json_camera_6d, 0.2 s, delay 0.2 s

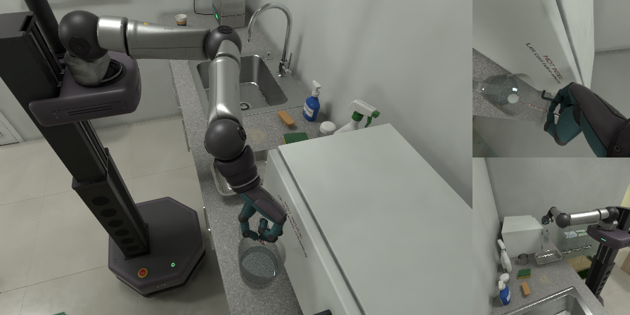R 47 182 582, -21 95 22, 98 20 7, 0, tips 18 36 106, 19 52 108, 6 44 65, -10 42 58, -22 41 52. Camera 802, 1 -65 -76
{"arm": {"position": [0.047, 0.182, 0.582], "rotation": [-0.021, -0.229, 0.973, 0.978, 0.195, 0.067], "gripper": 0.000, "thumb": [0.018, 0.036, 0.106], "index": [0.019, 0.052, 0.108], "middle": [0.006, 0.044, 0.065], "ring": [-0.010, 0.042, 0.058], "little": [-0.022, 0.041, 0.052]}}

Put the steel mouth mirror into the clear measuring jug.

{"arm": {"position": [0.054, 0.192, 0.576], "rotation": [-0.057, -0.217, 0.975, 0.971, 0.214, 0.104], "gripper": 0.000, "thumb": [0.018, 0.040, 0.105], "index": [0.020, 0.049, 0.106], "middle": [0.006, 0.044, 0.066], "ring": [-0.010, 0.042, 0.059], "little": [-0.022, 0.041, 0.053]}}
